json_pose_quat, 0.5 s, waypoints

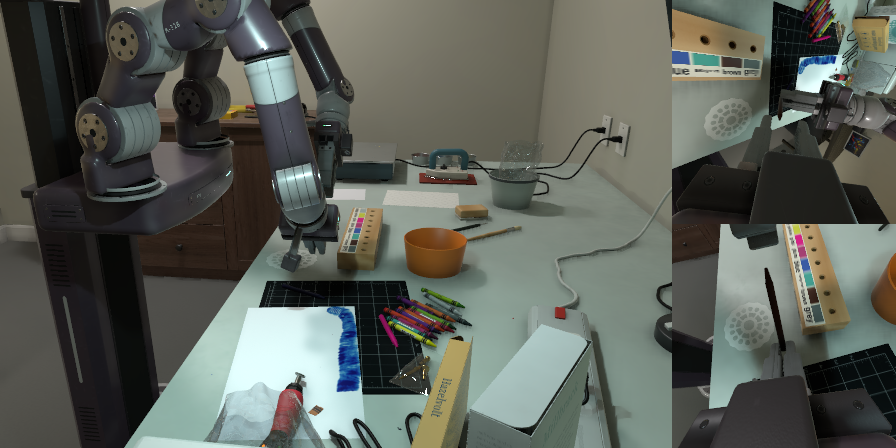R 379 -123 68, -1 71 -71, 100 0 0, 7. L 380 -31 154, 0 -71 -70, 0 -70 71, 32. Base. Camera 539 -1031 442, -13 93 -34, 99 13 -1
{"right": {"position": [0.379, -0.123, 0.068], "rotation": [0.273, -0.652, -0.654, -0.269], "gripper": 0.007}, "left": {"position": [0.380, -0.031, 0.154], "rotation": [0.387, 0.922, 0.000, -0.001], "gripper": 0.032}, "base": [0.000, 0.000, 0.000]}

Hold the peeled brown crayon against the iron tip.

{"right": {"gripper": 0.006}, "left": {"position": [0.380, -0.056, 0.123], "gripper": 0.022}}
